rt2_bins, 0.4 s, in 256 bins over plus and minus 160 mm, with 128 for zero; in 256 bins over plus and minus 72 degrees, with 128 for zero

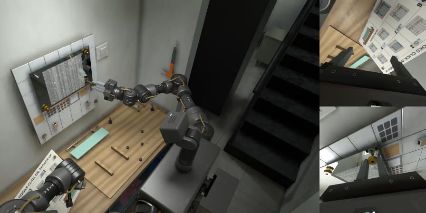R 696 -191 460, 97 25 5, 1 17 -98, 24. L 467 239 267, 41 -12 -90, 78 55 28, 110. Base. Camera -57 506 1315, 31 -64 -70, -84 -54 12

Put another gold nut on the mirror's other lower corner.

0 133 128 128 128 128 128 219 128 128 128 128 128 128 0 128 128 128
